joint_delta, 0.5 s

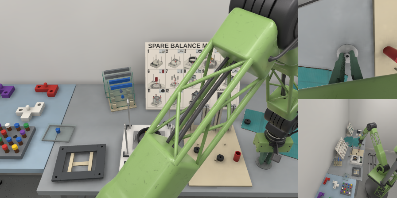R joints 18 40 115 0 25 -53, 740 -222 2, 0 0 -100, -57 82 0, 15. Torso joints 577. Base. Camera 7 -235 814, 62 45 -64, 58 -82 -1

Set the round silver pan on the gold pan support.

R489453503499544512493
